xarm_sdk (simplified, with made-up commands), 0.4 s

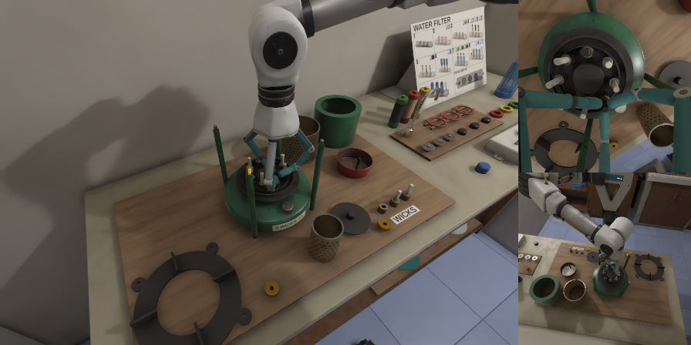R 517 67 914, 0 0 -100, -95 -31 0, 9, tips 0 -11 167, 9 6 168, -10 5 168. Camera 182 271 1322, 65 -32 -69, -48 -88 -5
arm.set_servo_cartesian([517.1, 67.1, 913.7, 180.0, 0.2, -71.7])
arm.set_gripper_position(43)
arm.move_thumb(0.0, -10.6, 167.1)
arm.move_index(9.3, 5.6, 167.7)
arm.move_middle(-9.7, 5.4, 167.6)

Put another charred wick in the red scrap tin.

arm.set_servo_cartesian([517.3, 67.0, 914.0, 180.0, 0.2, -71.7])
arm.set_gripper_position(0)
arm.move_thumb(0.0, -3.7, 163.9)
arm.move_index(0.7, 0.6, 163.3)
arm.move_middle(-1.1, 0.4, 163.2)
